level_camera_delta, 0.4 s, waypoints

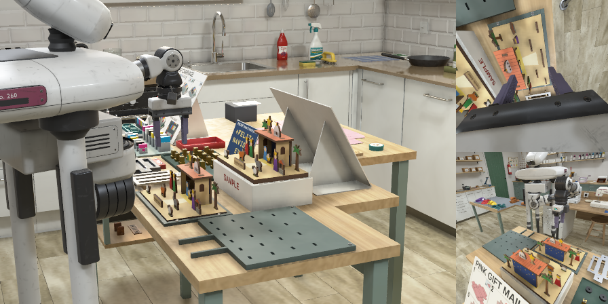R -162 434 1828, 0 100 1, -92 1 -38, 65. Base. Camera 1483, 0 25 97, 100 1 0

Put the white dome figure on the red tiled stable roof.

R485501494499500500545 B500500500
